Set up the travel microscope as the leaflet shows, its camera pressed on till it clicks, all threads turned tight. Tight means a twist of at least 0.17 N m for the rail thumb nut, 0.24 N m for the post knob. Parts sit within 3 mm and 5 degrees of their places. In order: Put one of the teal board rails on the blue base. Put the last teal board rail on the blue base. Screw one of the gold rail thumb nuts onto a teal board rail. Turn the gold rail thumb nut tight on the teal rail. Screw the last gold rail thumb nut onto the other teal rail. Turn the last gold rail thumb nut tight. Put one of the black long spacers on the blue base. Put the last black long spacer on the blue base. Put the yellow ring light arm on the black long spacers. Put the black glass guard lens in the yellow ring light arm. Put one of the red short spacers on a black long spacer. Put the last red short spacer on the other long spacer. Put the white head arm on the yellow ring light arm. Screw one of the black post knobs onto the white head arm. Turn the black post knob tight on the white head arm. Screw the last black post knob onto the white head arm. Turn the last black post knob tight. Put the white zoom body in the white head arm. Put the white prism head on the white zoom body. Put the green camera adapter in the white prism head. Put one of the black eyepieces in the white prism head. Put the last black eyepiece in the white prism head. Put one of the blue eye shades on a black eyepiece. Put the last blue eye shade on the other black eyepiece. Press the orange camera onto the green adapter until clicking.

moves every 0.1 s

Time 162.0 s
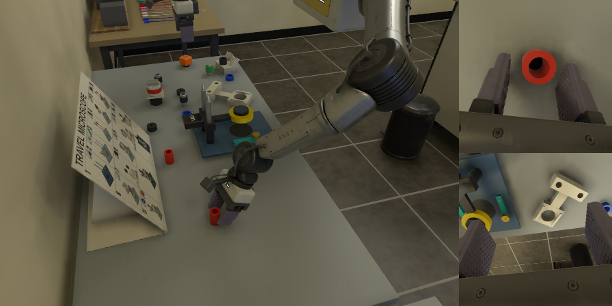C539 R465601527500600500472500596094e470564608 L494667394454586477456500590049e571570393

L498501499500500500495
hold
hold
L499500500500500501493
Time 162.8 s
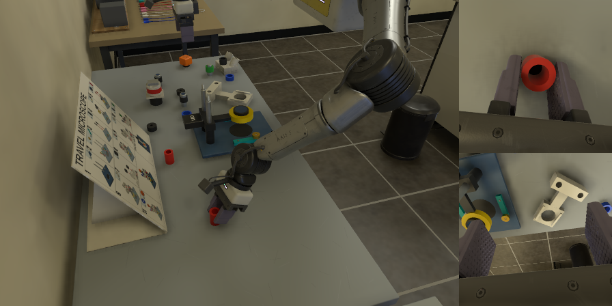C539 R465601527500600500472500596094e470564608 L493668394454586477456500590030e570570393

L500500500
L500500500500500500493
hold
L500500500500500500493
L500500500500500500504
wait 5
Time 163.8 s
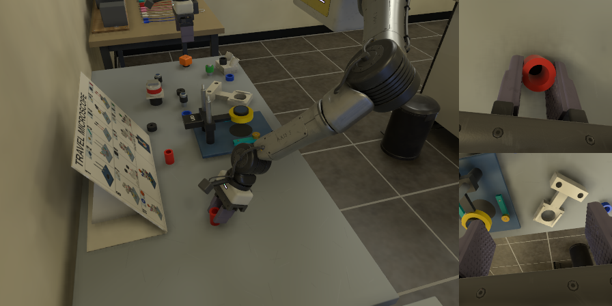C539 R465601527500600500472500596094e470564608 L493668394454586477456500590026e570570393

L500488502
L500475507
L498467520500502500500e506481495
L497465533500503500500
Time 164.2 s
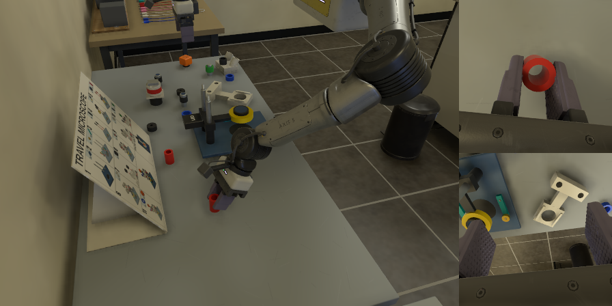C539 R465601527500600500472500596094e470564608 L492657399453586478457500591026e573565392

L496464543500503500500
L497465545500503499500
L496465545500503500500
L496465545500504500500e491489501
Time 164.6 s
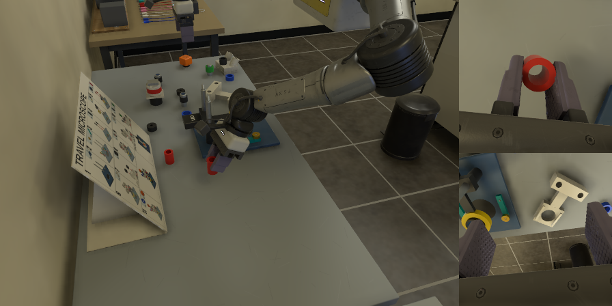C539 R465601527500600500472500596094e470564608 L491642418452586480461500592026e573561391

L496465545500504500500e487487502
L496465545500503500500e483489504
L496467546500503500500e479491506
L496469547500503500500e475491508
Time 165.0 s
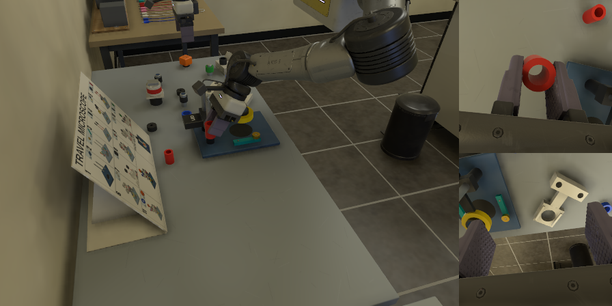C539 R465601527500600500472500596094e470564608 L489630435452586482465500594026e566556392

L495471549500504500500e471491510
L495475551501504500500e466492514
L495481552501503500500e462493517
L496485551500503500500
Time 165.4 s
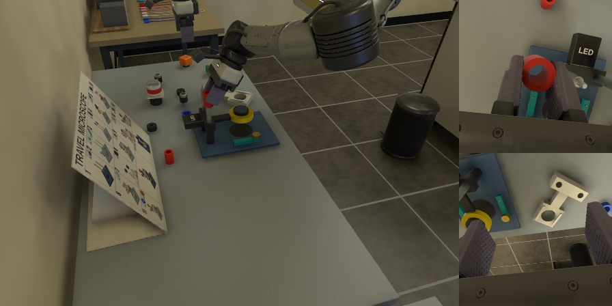C539 R465601527500600500472500596094e470564608 L487618458451586485470500596026e552552398

L497491545500503500500
L497497537500502500500
L498506524
L499513512500501500500
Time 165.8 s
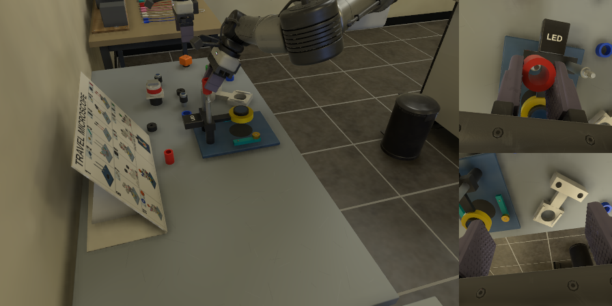C539 R465601527500600500472500596094e470564608 L486618472450586486473500596026e539554406

L500516504
L500515501e497506503
L500509500
hold
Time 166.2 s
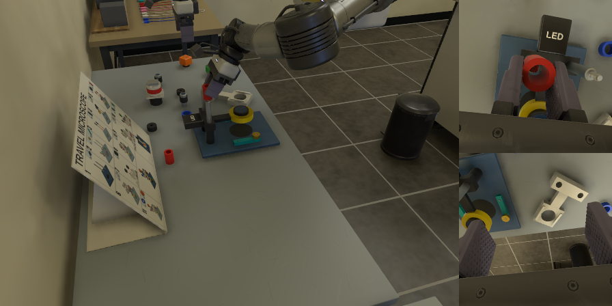C539 R465601527500600500472500596094e470563608 L486623473450586486474500596026e538557407

hold
hold
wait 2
L500503500
L500507500
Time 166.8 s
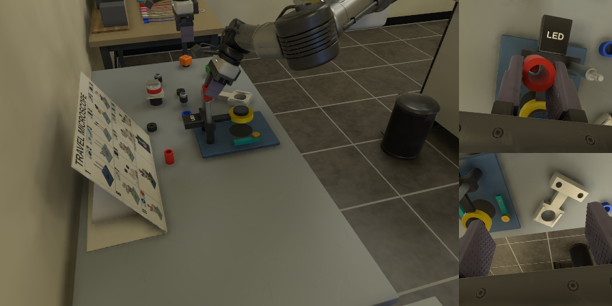C539 R465601527500600500472500596094e470563608 L486623472450586486473500596026e538557407

L500511500
L500514500
L500521500
L500529500
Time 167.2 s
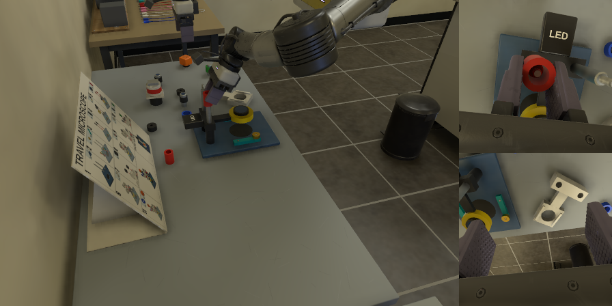C539 R465601527500600500472500596094e470563608 L486630472450586486473500596026e538561408

L500532500e497518506
L500531500e497516506
L500524500
L500516500
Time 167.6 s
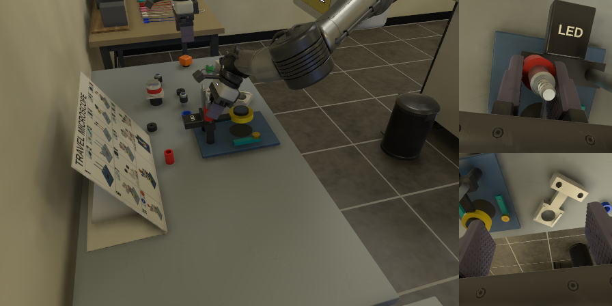C539 R465601527500600500472500596094e470563608 L486642472450586486473500596026e537568410

L500507500
L500502500
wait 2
L500500500500500500518
hold
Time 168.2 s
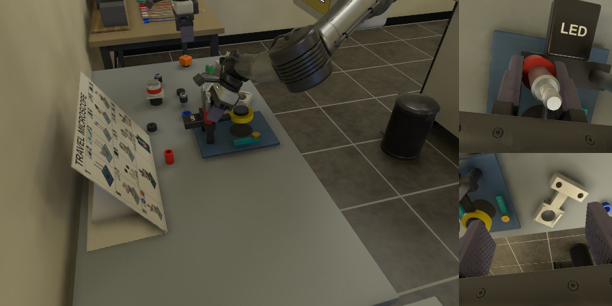C539 R465601527500600500472500596094e470563608 L486644472450586486473500596026e537570410

hold
hold
hold
L500500500
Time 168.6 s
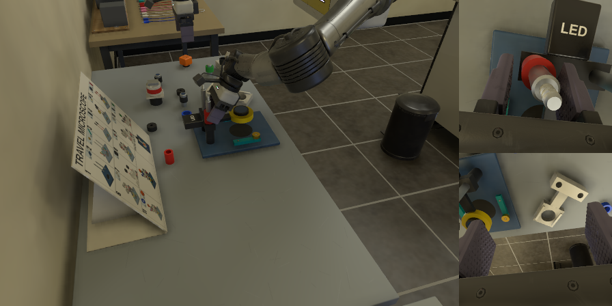C539 R465601527500600500472500596094e470563608 L486644472450586486473500596044e537570410

L503495501
L509485502
L513472503
L514461503e503478493
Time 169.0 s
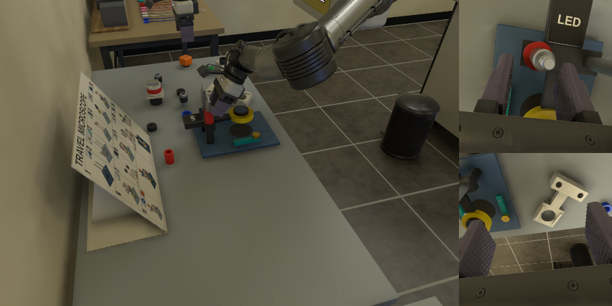C539 R465601527500600500472500596094e470563608 L490636473450586486473500596044e538567409

L510452503500502499500e502470494
L505448502500503499500e504466492
L501446501500503500500e505465493
Re500501500 L500446500500503500500e506465494
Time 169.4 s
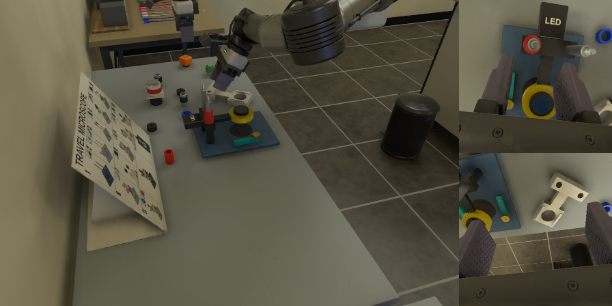C539 R465601527500600500472500596094e470564608 L492614474450586488477500597044e540554405

L499446500500503500500e507464496
L498446500500503500500
L495448496500503500500
L488451490500504499500
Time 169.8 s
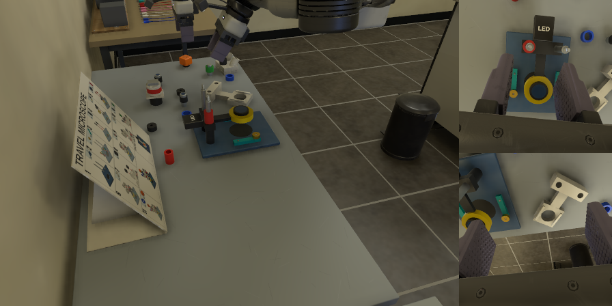C539 R465601527500600500472500596094e470564608 L490592473450586491482500598044e544540403

L479460481500504499500
L469472473500504500500
L463487468500504500500e512496494
L461500466500503500500e507501496
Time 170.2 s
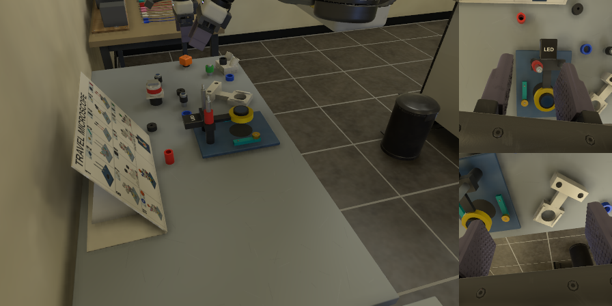C539 R465601527500600500472500596094e470564608 L477582462450586494488500599044e550534400

L464514468500503500500
L470529473500504501500
L479542481500504501500
L489551490500504501500
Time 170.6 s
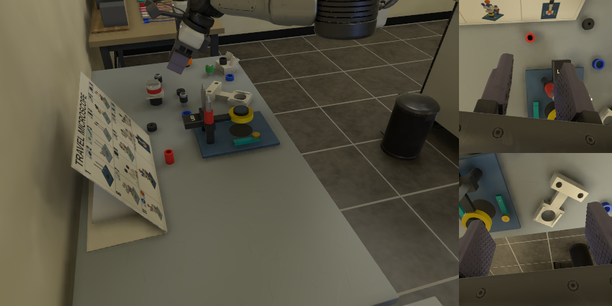C539 R465601527500600500472500596094e470564608 L466594451449586497493500600044e550541399

L496555497499504500500e493524502
L500556500499503500500e494523502
Re500500500 L500555501500503500500e494525503
L501556501500503500500e495527503
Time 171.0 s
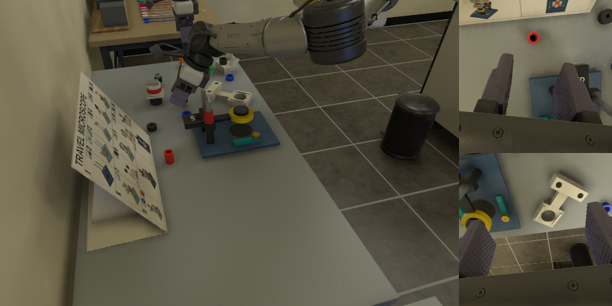C539 R465601527500600500472500596094e470564608 L465618451449586499498500600044e548551400

L501554501500503501500
L500554501500503501500
L501554500500503500500
L501554500500503500500e494528509
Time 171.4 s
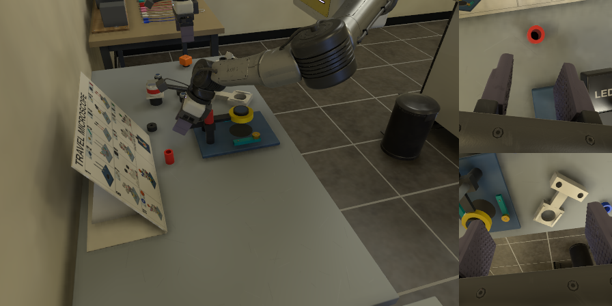C539 R465601527500600500472500596094e470564608 L466641451449586501502500600044e545564403

L500551500500503500500e493524510
L500545501500503500500
L500537500
L501527500501501501500
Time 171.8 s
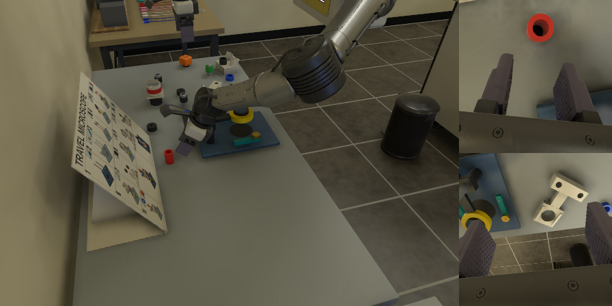C539 R465601527500600500472500596094e470564608 L466659451449586503506500600044e543574407

L500516500500501501500
hold
hold
hold
hold
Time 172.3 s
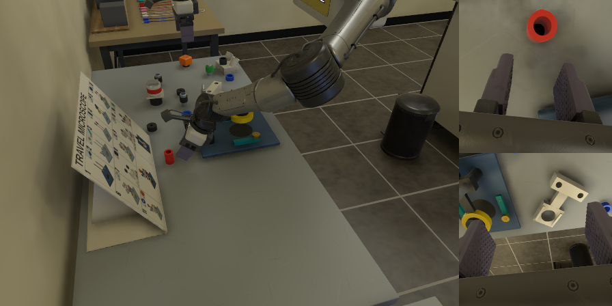C539 R465601527500600500472500596094e470564608 L466661451448586503507500600044e543576408

hold
L495506500
L489512500
L483514502
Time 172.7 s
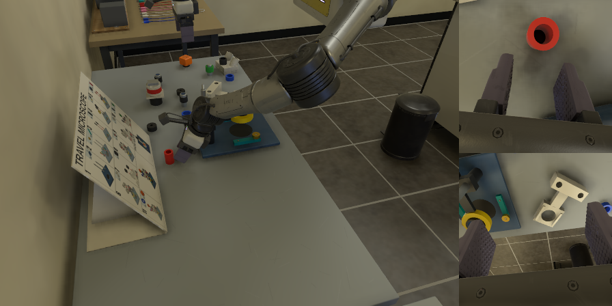C539 R465601527500600500472500596094e470564608 L463664451448586503507500600044e541578409

L480512502
L481509502
L485506501
L492502500
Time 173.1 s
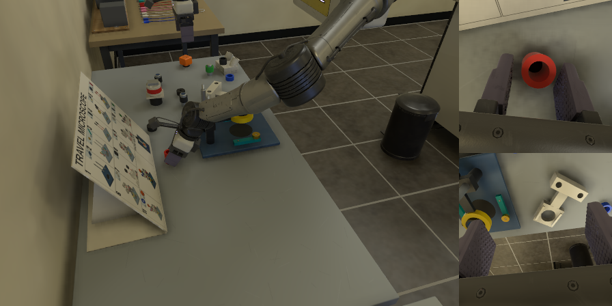C539 R465601527500600500472500596094e470564608 L455668452448586503507500600044e536580415

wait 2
L500500500
L500500500500500500493
hold
L500500500
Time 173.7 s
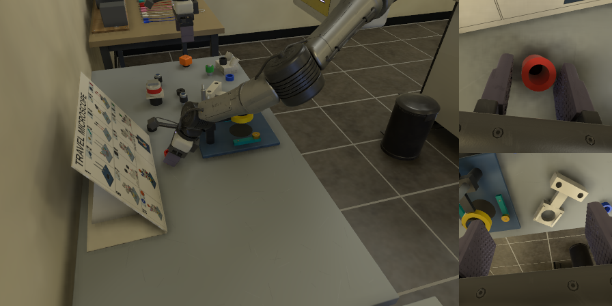C539 R465601527500600500472500596094e470564608 L455668452448586503507500600044e535580415

hold
hold
L500500500500500500493
hold
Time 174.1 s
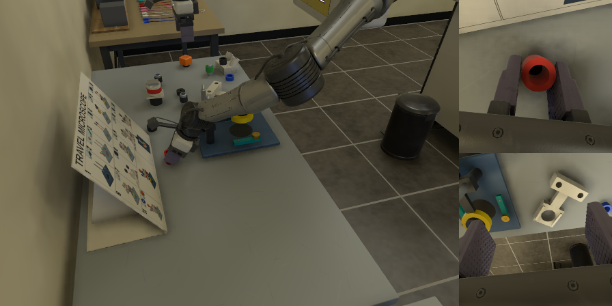C539 R465601527500600500472500596094e470564608 L455668452448586503507500600030e535580415

L500500500500500500493
hold
L500500500500500500493
hold
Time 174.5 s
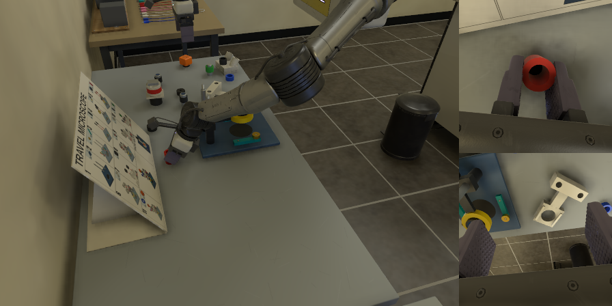C539 R465601527500600500472500596094e470564608 L455668452448586503507500600025e535580415

L500500500500500500493
L500500500500500500504
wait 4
L501489501e498490497
L501477502
L503464505
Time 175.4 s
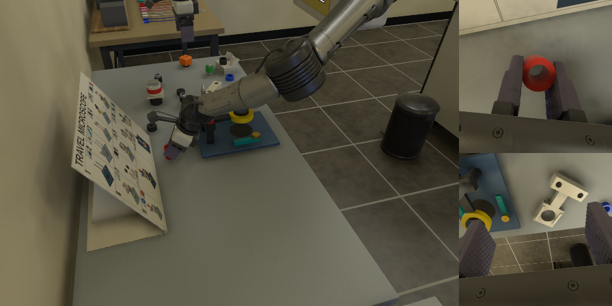C539 R465601527500600500472500596094e470564608 L456661453448586503507500600026e535577414

L507457510
L510452515
L511451516e505473489
L511452516e503470491
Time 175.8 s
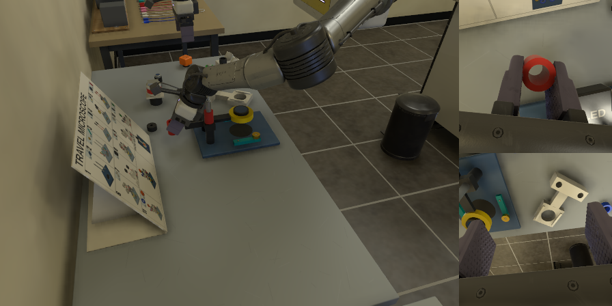C539 R465601527500600500472500596094e470564608 L459644458448586503507500600026e538567409

L512453518
L515456522
L518459527
L522467532501501500500
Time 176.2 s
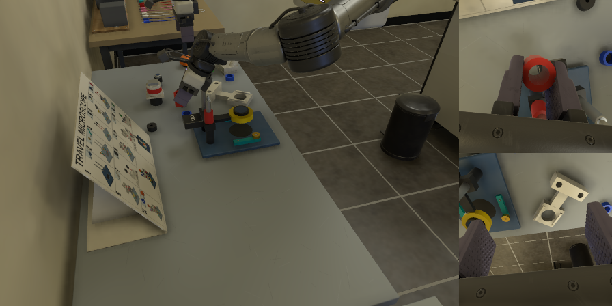C539 R465601527500600500472500596094e470564608 L467623468448586503507500600026e539558407

L525475536e492490506
L526483538e487492510
L525488537
L522495531
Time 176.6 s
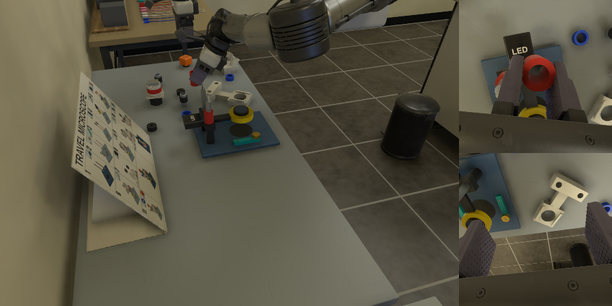C539 R465601527500600500472500596094e470564608 L477616484448585504508500600026e534554410

L518501525
L510508515
L504514507
L501516502
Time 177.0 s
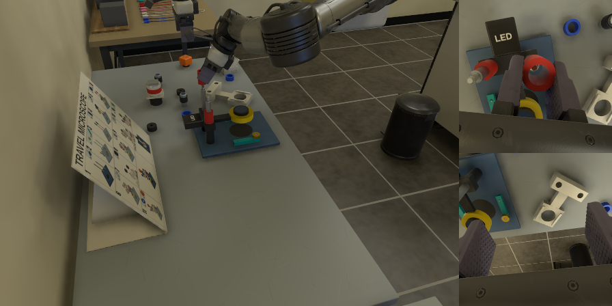C539 R465601527500600500472500596094e470564608 L481619489448586504507500600026e531558413

L500514500
L500508500
L500503500
hold
hold
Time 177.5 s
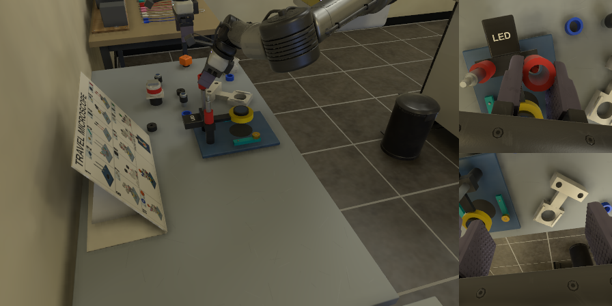C539 R465601527500600500472500596094e470564608 L481623490448586504508500600025e531561413

L500503499499500500500
L500507499
L500511500
L501514500e499506502
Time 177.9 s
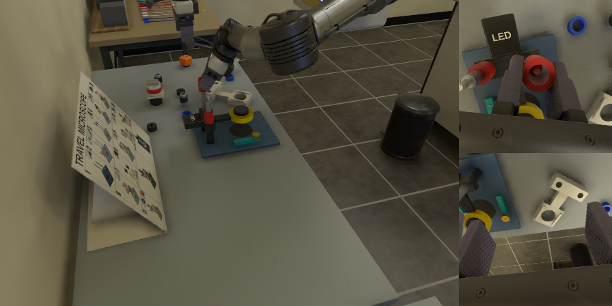C539 R465601527500600500472500596094e470564608 L481627489448586504508500600026e531563414

L501521500e499510503
L500528500e499516505
L500532500
L500531500
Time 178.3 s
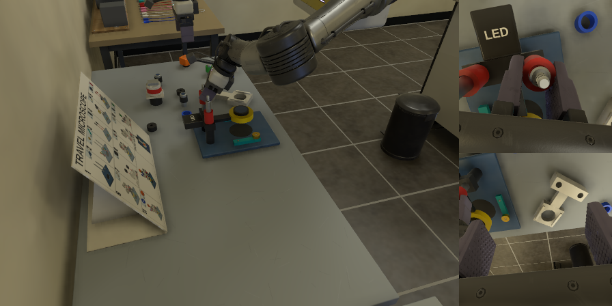C539 R465601527500600500472500596094e470564608 L481638489448586504508500600025e530569416

L500524500
L500516500
L500507500
hold
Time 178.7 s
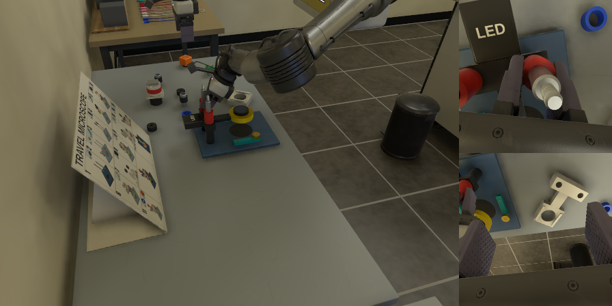C539 R465601527500600500472500596094e470564608 L481644489448585504508500600025e531574417

hold
L500500500500500500523
hold
hold
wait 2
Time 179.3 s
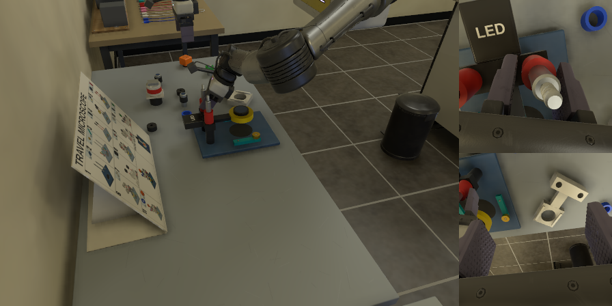C539 R465601527500600500472500596094e470564608 L481644489448585504508500600041e531574417

hold
hold
hold
L504495500
L509486499
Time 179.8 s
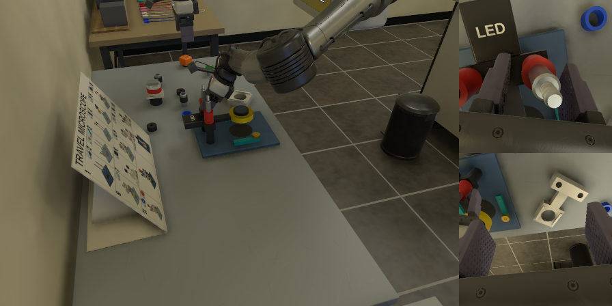C539 R465601527500600500472500596094e470564608 L481643489448585504508500600048e531573416

L518478501500501499500e503487493
L528476505499502497500e501484494
L537482512498503494500e496489501
L543493521497504490500e489498510
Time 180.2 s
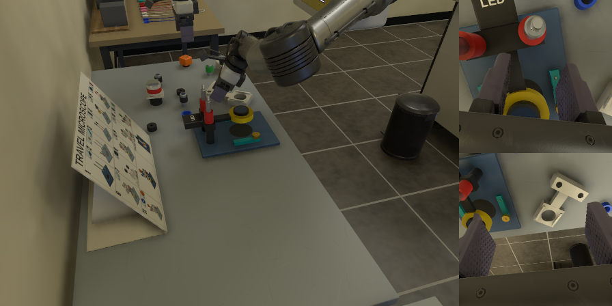C539 R465601527500600500472500596094e470564608 L492634492452588504510501599048e532568414

L539505531496505488500e479507524
L527513541496506487500e471512536
L513518547497506488500e468514545
L502520548497506488500
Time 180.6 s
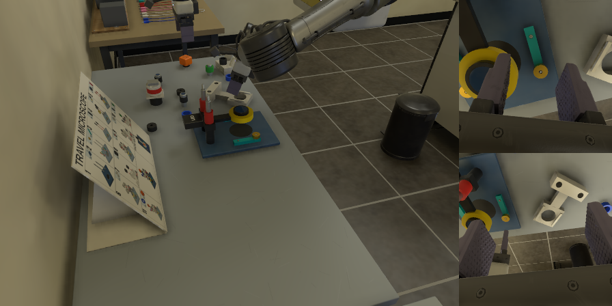C539 R465601527500600500472500596094e470564608 L504639507468595502518504598048e521572428

L497521548497506489500
L493521548498506489500
L493522547499506489500
L492522547499505489500e486514549
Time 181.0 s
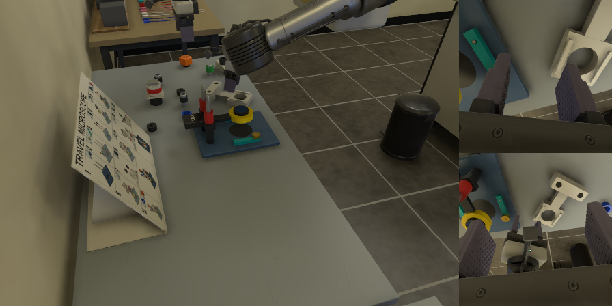C539 R465601527500600500472500596094e470564608 L502648527484599501527503596048e512579448

L493520544499505490500e489512547
L493517539499505491500
L494514531499504493500
L496510523500503495500
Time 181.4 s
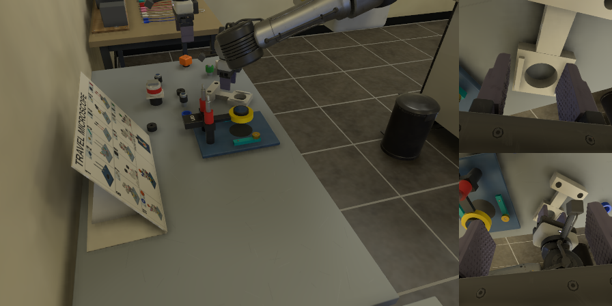C539 R465601527500600500472500596094e470564608 L499655544498600500534501594048e508584466

L498507514
L499503506500501499500
hold
hold
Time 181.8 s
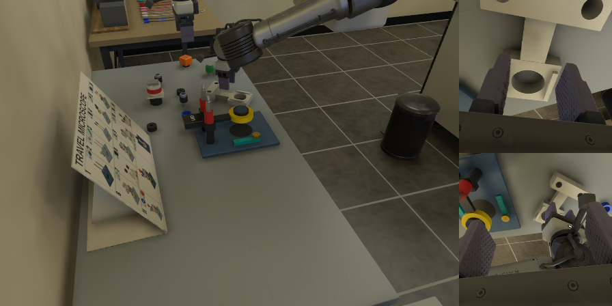C539 R465601527500600500472500596094e470564608 L498657548500600500536500593048e508586471

hold
hold
L494508501
L489516503500499500500
L491522504
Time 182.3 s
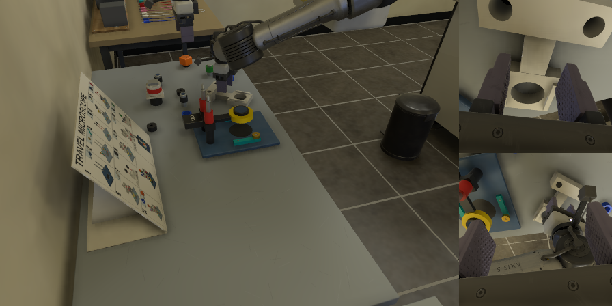C539 R465601527500600500472500596094e470564608 L495661548500600500535500594048e509588472

L495523502
L499523500
L500519500e504507505
L500511500
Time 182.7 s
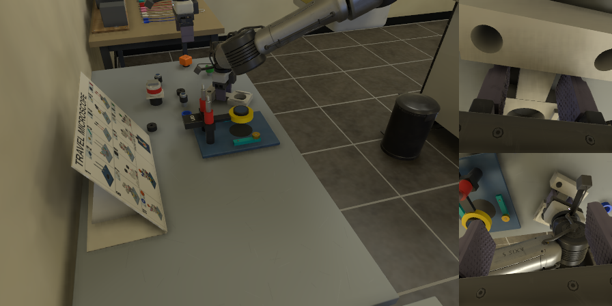C539 R465601527500600500472500596094e470564608 L495670549500600500535500594048e511593475

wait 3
L500500500
L500500500500500500460
L500500500500500500460
L500500500500500500460
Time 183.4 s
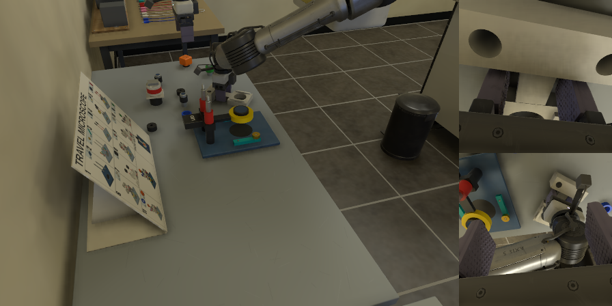C539 R465601527500600500472500596094e470564608 L495670549500600500535500594048e511593475

hold
L500500500500500500460
L500500500500500500466
hold
